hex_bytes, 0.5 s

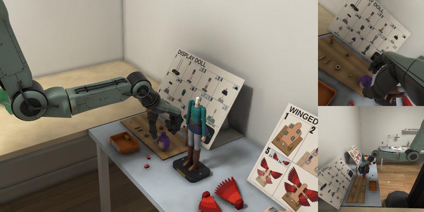R 33 758 1203, 0 100 -1, 82 1 57, 57, tips 19 18 149, 31 94 149, 8 94 149, -13 48 79. Camera 1590, 1 47 88, 100 -2 0

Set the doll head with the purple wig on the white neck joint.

80A7FC993800800800806800800800800800800800800800800800800
